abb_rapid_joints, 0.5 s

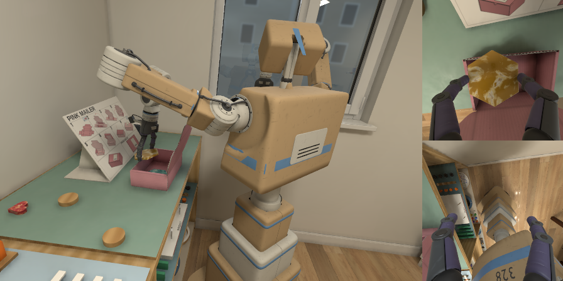R joints 152 29 -112 118 -72 51 -43, 292 -206 297, -3 2 -100, -76 -65 0, 126, tips 0 -75 146, 0 74 147. L joints 134 56 -128 125 -78 9 -73, 339 389 135, 10 9 -99, 69 -72 0, 88, tips 0 54 146, 0 -51 147. Torso joints 482. Base. Camera -444 662 530, 74 -57 -37, -58 -81 8
T_ROB_R: MoveAbsJ [151.6,29.0,-111.6,118.2,-71.9,51.5,-42.5], vmax, fine, tool0;
T_ROB_R: g_MoveTo 126.1;
T_ROB_R: Set_thumb [0.0,-74.6,146.1];
T_ROB_R: Set_index [0.0,73.7,146.6];
T_ROB_L: MoveAbsJ [133.9,55.7,-128.3,125.4,-77.9,9.4,-72.8], vmax, fine, tool0;
T_ROB_L: g_MoveTo 87.8;
T_ROB_L: Set_thumb [0.0,53.8,146.3];
T_ROB_L: Set_index [0.0,-50.6,146.8];
Set_torso [482.1];
Set_base [0.0,0.0,0.0];

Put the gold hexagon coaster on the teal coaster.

T_ROB_R: MoveAbsJ [151.6,29.0,-111.5,118.1,-71.9,51.6,-42.5], vmax, fine, tool0;
T_ROB_R: Set_index [0.0,73.6,147.1];
T_ROB_L: MoveAbsJ [132.0,47.9,-126.0,132.0,-75.3,8.0,-56.1], vmax, fine, tool0;
T_ROB_L: g_MoveTo 72.9;
T_ROB_L: Set_thumb [0.0,38.4,146.4];
T_ROB_L: Set_index [0.0,-28.6,145.8];
Set_base [-0.1,0.1,0.0];
